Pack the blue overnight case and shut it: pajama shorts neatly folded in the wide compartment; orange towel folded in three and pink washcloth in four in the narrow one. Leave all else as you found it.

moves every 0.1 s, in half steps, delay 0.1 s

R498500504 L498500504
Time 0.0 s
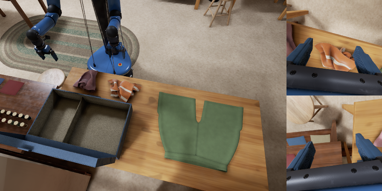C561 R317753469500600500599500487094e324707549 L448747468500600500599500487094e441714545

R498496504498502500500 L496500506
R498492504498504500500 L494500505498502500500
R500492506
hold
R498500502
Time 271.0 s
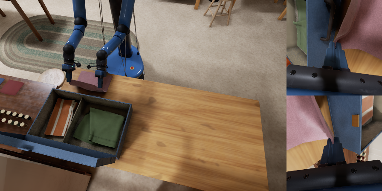C561 R358766427486573433485432429003e368731545 L418766414485573433515568571003e455732526

R505504539490500501500 L507504539490500501500
R505504539490500501500 L507506539490500503500
R507506541488500503500 L507506541488500503500
R507506541488500503500 L505504541488500501500
R505506539488500503500 L505506539488500501500
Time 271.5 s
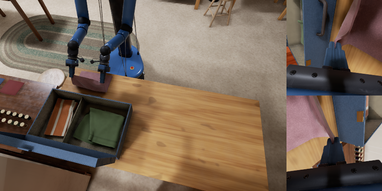C561 R360767437484565426487424436003e370740560 L420767424484565426514576564003e460741540

R505508537488500501500 L505508537488500503500
R505512535488500501500 L505512535488500503500
R505514535488500503500 L505514535488500503500
R505518535488500503500 L505518535488500503500
R503520534486500503500 L505520535488500503500
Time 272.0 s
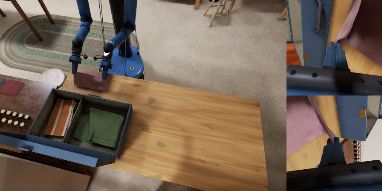C561 R362770446483557420488418444003e371745574 L422770434482557420512582555003e465745552

R504520530488500503500 L504520530488500503500
R502518526490500503500 L502518526488500501500
R502516520492500501500 L500516520492500501500
R501514516494500502500 L501512516494500502500
R499508510 L499506510
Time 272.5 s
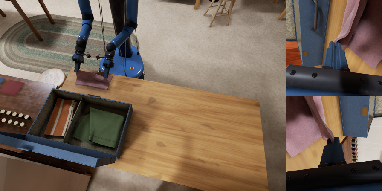C561 R363774453482549415490413452003e371747584 L423774440481549415510587548003e470748562

R500504504498500500500
L498502502
hold
hold
hold
R498502506498500500500 L502504506498500500500
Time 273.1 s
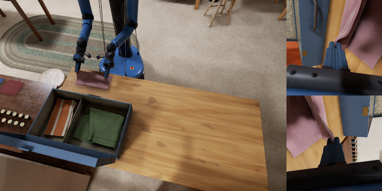C561 R363775454482548414490412453003e371748586 L423775441481548414510588547003e470748563

R499506508 L503506508496498500500
R501510510496500500500 L505510512
R505512512496498502500 L505512514496500502500
R505516514496498502500 L507516517496500502500
R505518516494498500500 L507518519496498502500
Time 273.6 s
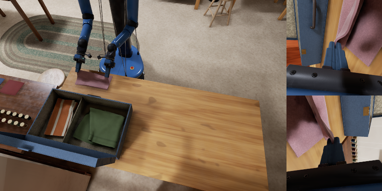C561 R364777455482546413491411455003e371748588 L424777443481546413509589545003e471748566

R505518518494498500500 L506518521494498500500
R505520518494500502500 L506520521494498500500
R503520518494500502500 L504520520494498502500
R501518518 L503518518
R501520518496500502500 L502520520494500502500
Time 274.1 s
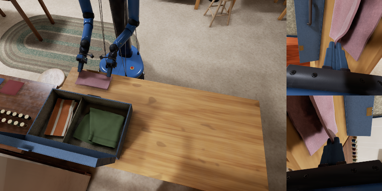C561 R366782459482542411492409459003e371748593 L427782447483542411508591541003e474749571

R501520518494500502500 L500520520
R501518518494500500500 L499518518496500500500
R501514516496500500500 L499516516496500500500
R501512512496500502500 L499514514496500502500
R499510510 L501510510
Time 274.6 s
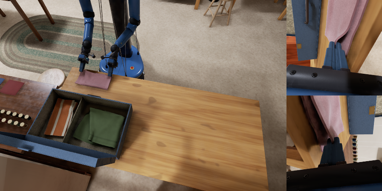C561 R366787464482538409492408462003e371749597 L427787452482538409507592538003e476749574

L500506506498500500500
hold
R498500502
hold
hold
R498500500 L500500506
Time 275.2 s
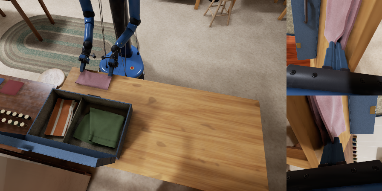C561 R367788465482537409493407463003e371749597 L428788453482537409507593537003e476749575

R496500498500500500513 L499502508500500500513
R496496500 L498500506
R496494500 L498496502
R496494500 L498494500
R498494500 L498496500
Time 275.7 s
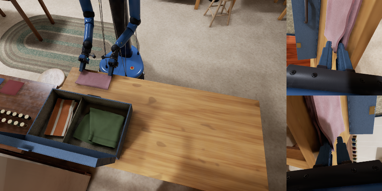C561 R366787464482537409493407463016e371749597 L428787453482537409507593537016e477749575

R498496500
R498500502
R499500508 L497500508
R501500514 L499500514
R500500520 L502500522
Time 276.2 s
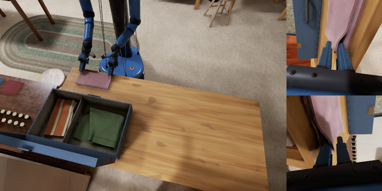C561 R367786464482537409493407463016e371749597 L428786453482537409507593537016e477749576

R502498524 L502500526
R504498528 L502498526
R504496530 L504498528
R503494534 L504496528
R503492532 L502492526
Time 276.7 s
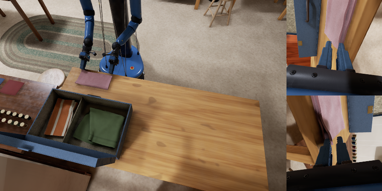C561 R368786471482537409493407463016e371749604 L429786459482537409507593537016e480748581

R502494520 L499494518
R499498508
hold
hold
hold
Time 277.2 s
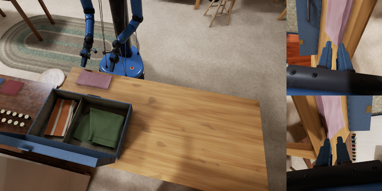C561 R369784475482537409493407463016e370748608 L430784463482537409507593537016e482748583

hold
R498500502 L498502504
hold
L498504504
hold
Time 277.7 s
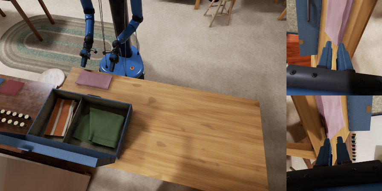C561 R368784475482537409493407463016e370748608 L430784463482537409507593537016e482748583

hold
hold
R498492500504496498503 L504494502
R500484498508490499506 L508486503500502498503
R502474498514486499500 L512478501498504498500
R504466496518484499505 L516474501498504500505
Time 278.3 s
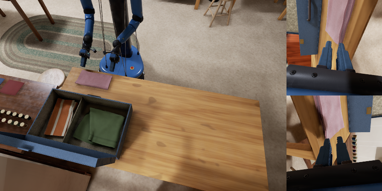C561 R369783474485540410494408460021e370748608 L431783463482538409508593537016e482748584

R508460495520480500500 L520470502500506500500
R511460493524476500504 L522466500500506500500
R511464491524474500500 L522464500500506500500
R511472491524474500504 L522468500500506498504
R513484491524474502500 L522470500496508494500
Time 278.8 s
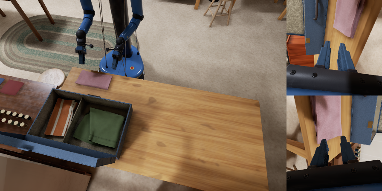C561 R371772472502558418503418442030e371749601 L437774462477538410510593536021e483747589

R513494491524476506500 L520474498495510490500
R513498489521478512500 L520476498493512481500
R513500485521478518503 L520478498490512473503
R515502483520478520500 L520478498488514471500
R517502483518478520500 L520480498488514471500
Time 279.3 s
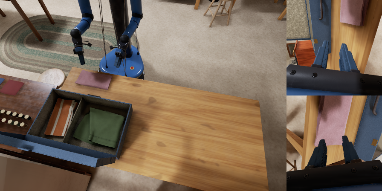C561 R376770469513574434525433430037e370748586 L444767461473537411526592530028e481747591

R518504481518478520500 L520480498488514471500
R520504480518480520503 L520482498488514471503
R520502480518480520500 L520482498488514471500
R520502480518478520500 L518482497488514471500
R520502480518478520500 L518482497488514471500
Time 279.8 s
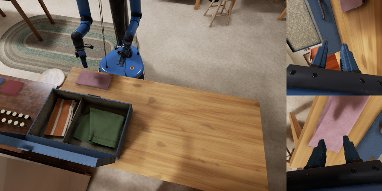C561 R381770463509587451550454427040e372744569 L451761460471535411553583515031e479747592

R522500480519478518504 L518484497488514471504
R520500480521480518500 L520484498488514471500
R518502479518480520500 L518484497488514471500
R516502481518478520500 L518484497488512471500
R515500483518478520503 L518482499488512471503
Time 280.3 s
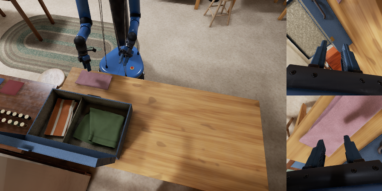C561 R387771456500595469571478433044e376736553 L457757458468534412575567498035e476747591

R511498485518478520500 L516482499490514471500
R511500487517478517500 L516482499490514471500
R509504489513478509500 L516482497488514471500
R511510489508478501500 L514482497486516473505
R509516489506480496500 L514480497484516473500
